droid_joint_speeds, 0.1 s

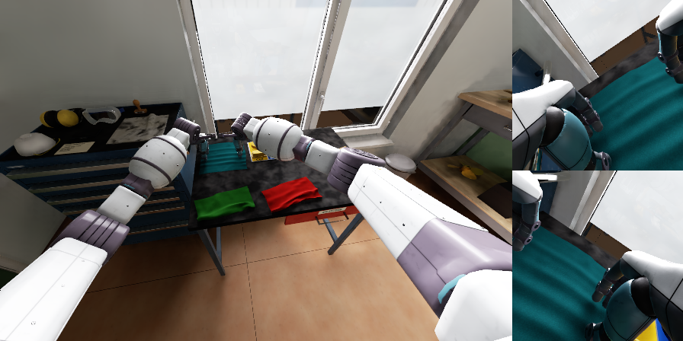R joints 90 20 -72 65 39 -62 49, 950 -51 830, -2 0 -100, 100 0 -2, 36, tips 22 30 153, 30 86 154, 6 86 154. L joints 77 20 -46 67 28 -67 32, 953 135 831, -1 0 -100, -100 0 1, 37, tips 22 -29 154, 30 -86 154, 5 -87 155. Torso joints 465. Base. Head -10 45. Camera 205 -14 1426, 70 -12 -71, -17 -99 0

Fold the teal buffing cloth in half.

[0.00, -0.02, 0.01, -0.07, 0.01, 0.04, -0.04, 0.69, 0.000, 0.000, 0.000, 0.000, 0.000, 0.000, 0.000, 0.000, 0.000, 0.02, -0.04, 0.00, -0.11, 0.00, 0.06, -0.03, 0.69, 0.000, 0.000, 0.000, 0.000, 0.000, 0.000, 0.000, 0.000, 0.000, 0.000, 0.000, 0.000, 0.00, 0.00, 0.00]
